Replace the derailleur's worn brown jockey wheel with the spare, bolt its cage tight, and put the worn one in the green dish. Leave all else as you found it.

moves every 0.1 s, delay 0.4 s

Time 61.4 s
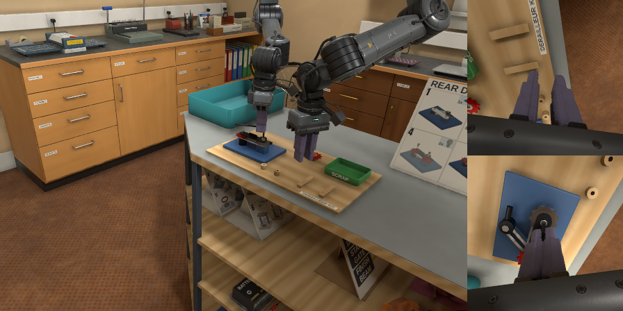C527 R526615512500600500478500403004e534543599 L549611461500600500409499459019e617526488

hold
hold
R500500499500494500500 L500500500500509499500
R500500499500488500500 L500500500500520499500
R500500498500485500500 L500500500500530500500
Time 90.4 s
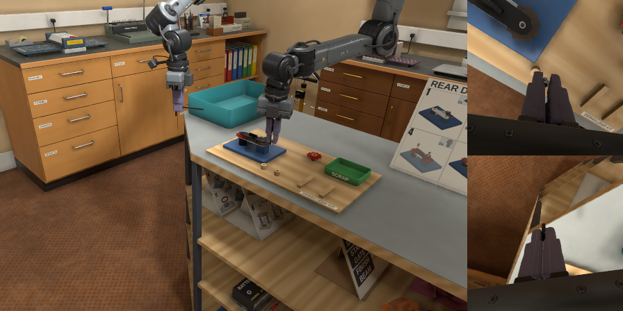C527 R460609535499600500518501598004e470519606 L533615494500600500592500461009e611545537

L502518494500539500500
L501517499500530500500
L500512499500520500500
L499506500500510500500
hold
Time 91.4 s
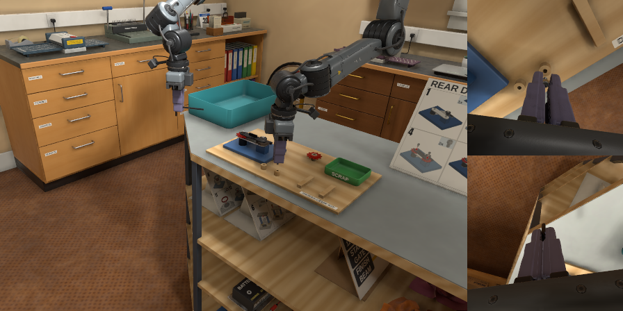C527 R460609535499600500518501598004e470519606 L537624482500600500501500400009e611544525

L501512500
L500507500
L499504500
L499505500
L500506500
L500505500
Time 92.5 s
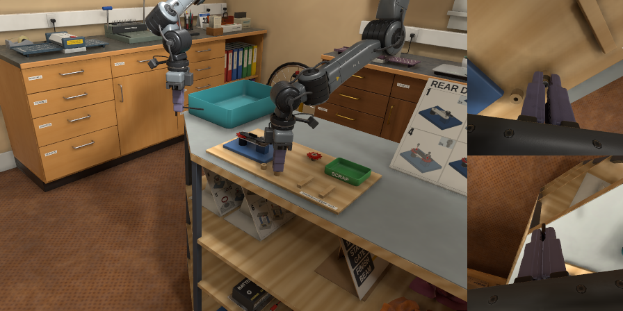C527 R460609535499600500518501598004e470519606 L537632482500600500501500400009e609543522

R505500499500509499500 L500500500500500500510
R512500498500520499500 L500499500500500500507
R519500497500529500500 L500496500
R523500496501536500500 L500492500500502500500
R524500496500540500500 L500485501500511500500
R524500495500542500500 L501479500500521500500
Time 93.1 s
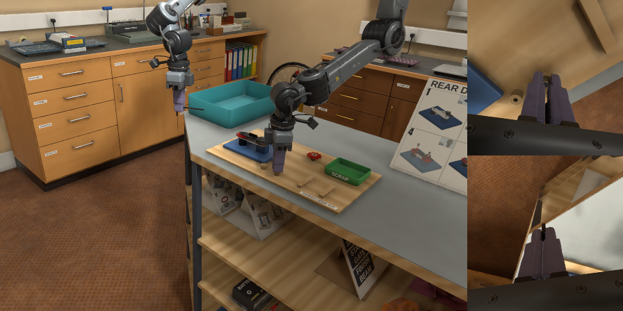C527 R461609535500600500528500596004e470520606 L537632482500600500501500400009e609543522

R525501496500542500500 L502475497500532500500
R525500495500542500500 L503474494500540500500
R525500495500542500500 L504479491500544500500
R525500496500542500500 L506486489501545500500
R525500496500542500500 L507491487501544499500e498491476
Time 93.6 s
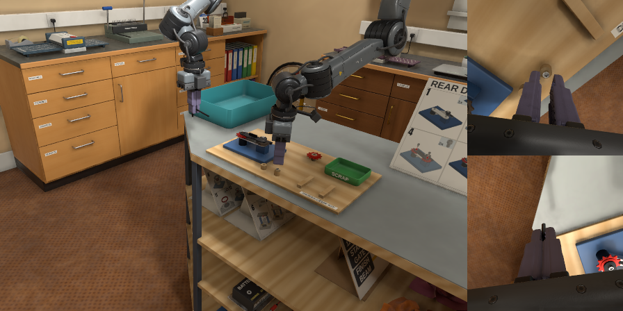C527 R475609532500600500588500547004e481528605 L537622482500600500471500404016e612543522

R525500495500542500500 L508494486500544500500e500489471
R525500495500542499500 L509496484500545500500e503489471
R525501496500542499500e535514497 L509497485500545500500
R525500495500541500500e547516501 L508496486500544500500
R526500495500541501500e554516508 L509496485500544500500
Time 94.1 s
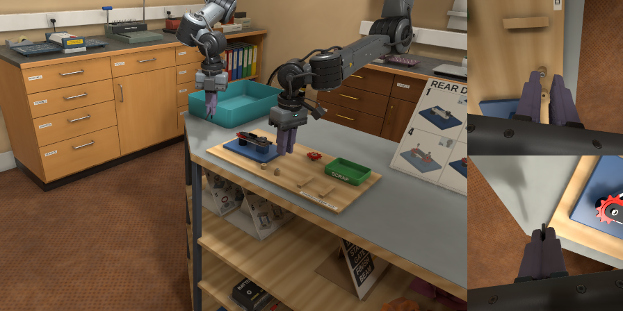C527 R489608529500600500595500468004e494536604 L541615476500600500409500460016e612540512

R525500497500542501500e544512513 L509497485501544499500
R523501497500542500500 L508497486501544499500
R520502496500540500500 L506496486500544501500
R518504496500537500500 L508496485500541501500
R512506498499529501500 L507498489500532500500
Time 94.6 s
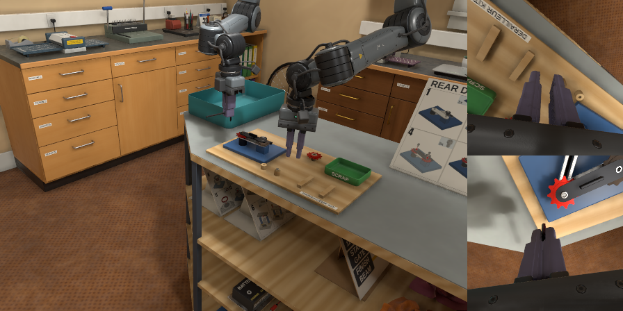C527 R502609527500600500550500414004e514542604 L545613468500600500407500536016e614534500

R503507500499520501500 L503498493500522500500
R499505501500510500500 L501499497500511500500
hold
R501500499
L500500501500500500500
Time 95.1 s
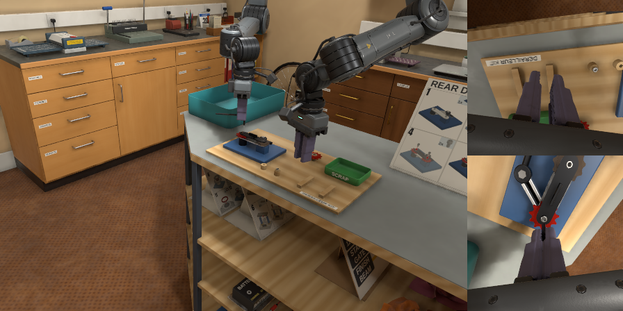C527 R511611526500600500482500402004e522545610 L549611461500600500456500590016e617526488

R500501500
R500505500500501500500 L500500500
R500509500500502500500
R500509500
R499506500499501500500
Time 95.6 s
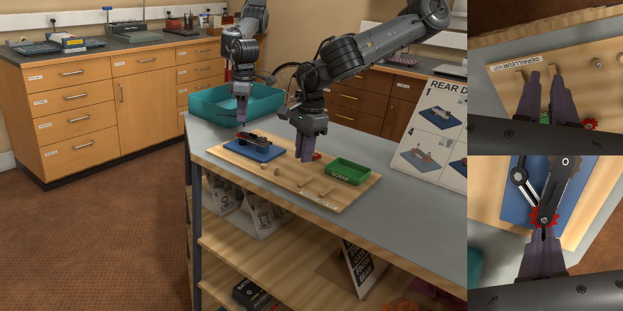C527 R511612526500600500480500402004e522545610 L549611461500600500459500591016e617526487

R499504500
R500504500
hold
hold
R500500500
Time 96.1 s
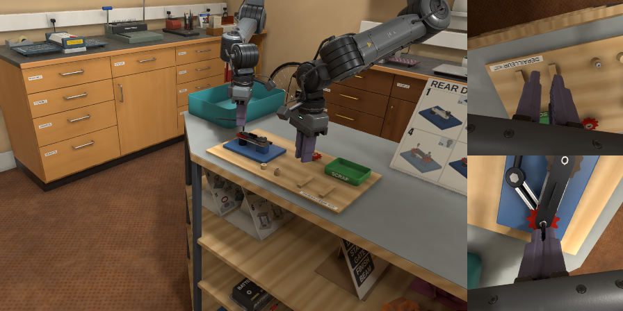C527 R511616526500600500478500403004e520545610 L549611461500600500459500591016e617526487

hold
R500500500500499500500
R500500499500494500500
R500500499500489500500
R500499499500485500500
R500499498500482500500e491497493
R500500498500480500500
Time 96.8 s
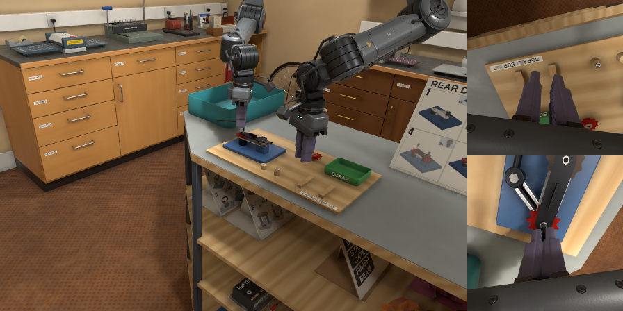C527 R511617526500600500480500402004e519545610 L549611461500600500459500591016e617526487

R500500498500476500500
R501500498500472500500
R501500497500467500500
R502500497500461500500
R502500497500456500500e478491486
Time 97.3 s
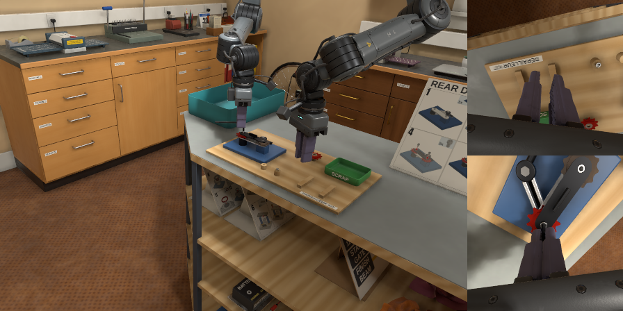C527 R511617525500600500506500400004e516544608 L549611461500600500459500591016e617526487

R503500497500451500500
R504500498500447501500
R504499498500445501500
R504499499500444500500
R504499500500444500500
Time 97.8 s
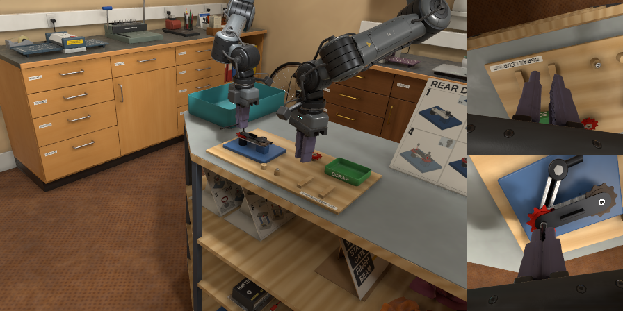C527 R512616523500600500574499433004e505539601 L549611461500600500459500591016e617526487

R504499501500445500500
R504500502500445500500
R503500503500444500500
R502499503500444501500
R502499504500445501500
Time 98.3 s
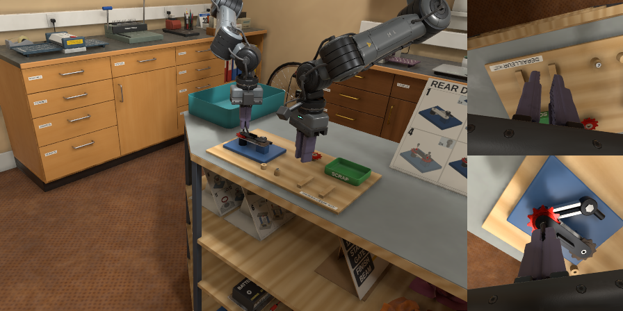C527 R514616523500600500597500523004e495534595 L549611461500600500459500591016e617526487

R501499504500445500500
R500499504501444500500
R499499504501444501500
R498500504500444500500
R497499503500444500500
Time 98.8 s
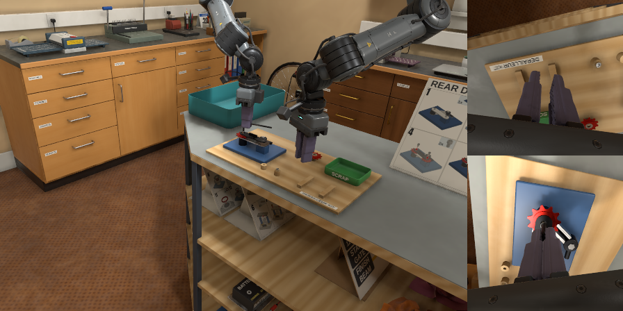C527 R515616525500600499516501599004e484525590 L549611461500600500459500591016e617526487

R497499503500444500500
R496499502500445501500
R496499501500444501500
R495499500500444500500
R495499499500444500500
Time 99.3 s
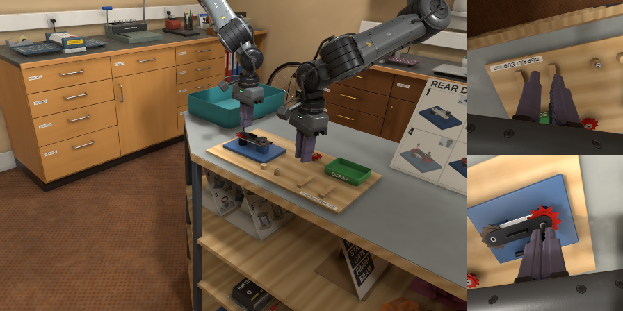C527 R515616527500600500421500561004e478516584 L549611461500600500459500591016e617526487

R496499498500444500500
R496499498500444501500
R497499497500444501500
R497499497500446500500
R498499497500455500500
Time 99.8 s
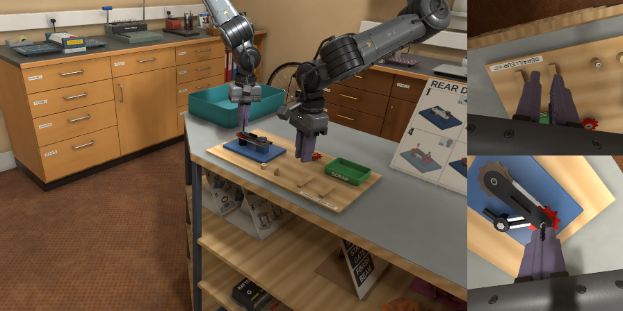C527 R512616527500600500405500469004e475509579 L549611461500600500459500591016e617526487

R499499498500466500500
R499499499500481500500
hold
hold
R500496500
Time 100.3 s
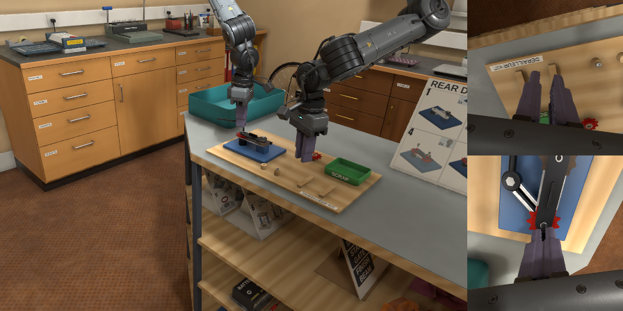C527 R511616525500600500481500402004e475498569 L549611461500600500459500591016e617526487

R499492500500502501500
R496489501500509500500
R493489501500519500500
R486492502500530500500
R480496504500538500500
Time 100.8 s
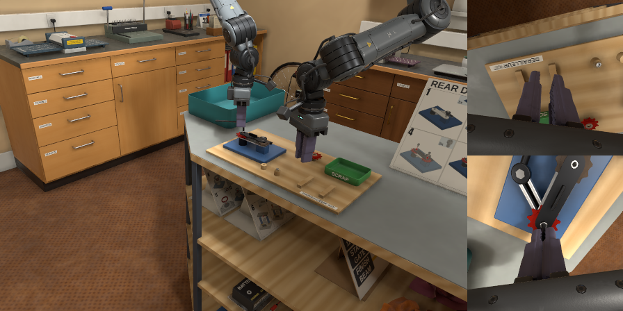C527 R511616525500600500492500400004e475497569 L549611461500600500459500591016e617526487

R476498505500541500500
R476499504500542500500 L499500502500501500500e499503503
R476499504500543500500 L493500512500508500500
R477499505500543500500 L486500524500517500500
R476499505500542500500 L479500537500526500500
